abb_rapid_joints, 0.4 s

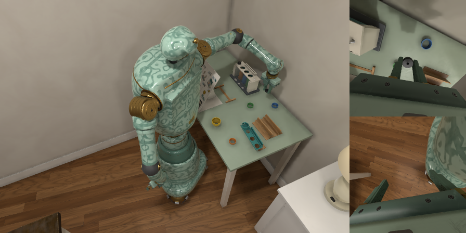R joints 25 26 -123 52 -121 31 -117, 22 -298 480, -41 -5 -91, 20 97 -15, 110. L joints 61 79 -73 91 107 -86 105, 411 514 888, 0 1 -100, 92 -39 0, 26. Torso joints 351. Base. Camera 602 -669 1956, -42 49 -77, 82 57 -8
T_ROB_R: MoveAbsJ [24.5,26.0,-123.4,52.1,-121.1,30.6,-117.0], vmax, fine, tool0;
T_ROB_R: g_MoveTo 110.0;
T_ROB_L: MoveAbsJ [61.2,78.7,-73.1,91.0,107.3,-86.0,104.9], vmax, fine, tool0;
T_ROB_L: g_MoveTo 26.3;
Set_torso [351.3];
Set_base [0.0,0.0,0.0];

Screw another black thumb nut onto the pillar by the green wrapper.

T_ROB_L: MoveAbsJ [58.8,92.0,-73.4,98.7,111.1,-81.8,133.8], vmax, fine, tool0;
T_ROB_L: g_MoveTo 17.7;
Set_base [0.0,0.1,0.0];
